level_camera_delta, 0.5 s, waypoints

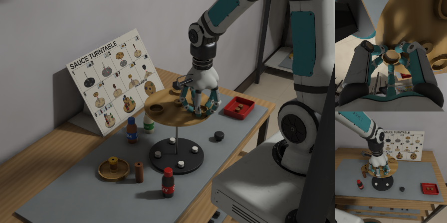R 104 695 1079, 1 100 1, 26 -1 97, 41, tips 0 -27 145, 26 -8 146, 16 23 146, -17 24 145, -27 -9 146. Base. Camera 931, 0 55 84, 100 0 0

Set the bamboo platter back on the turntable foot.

R497502488500500501485t500528483i462512473m476466472r522465472l539516471 B500500500
